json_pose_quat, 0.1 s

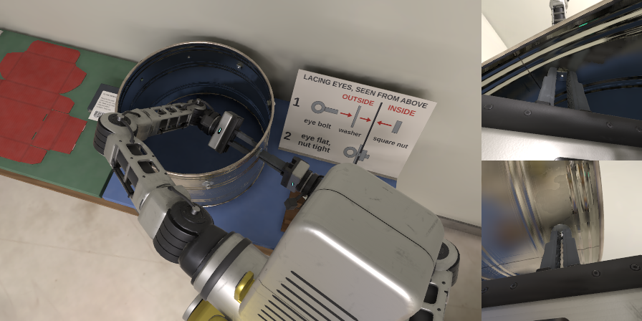R 364 258 206, -8 100 1, 0 -1 100, 6. L 361 291 206, 8 -100 0, -79 -6 -60, 17. Base. Camera -7 46 1117, 32 25 -91, 64 -77 1
{"right": {"position": [0.364, 0.258, 0.206], "rotation": [0.029, 0.027, -0.704, -0.709], "gripper": 0.006}, "left": {"position": [0.361, 0.291, 0.206], "rotation": [0.289, 0.340, -0.621, 0.644], "gripper": 0.017}, "base": [0.000, 0.000, 0.000]}

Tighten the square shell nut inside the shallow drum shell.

{"right": {"position": [0.363, 0.258, 0.204], "rotation": [0.029, 0.030, -0.706, -0.707], "gripper": 0.000}, "left": {"position": [0.361, 0.290, 0.206], "rotation": [0.284, 0.336, -0.623, 0.647], "gripper": 0.040}}
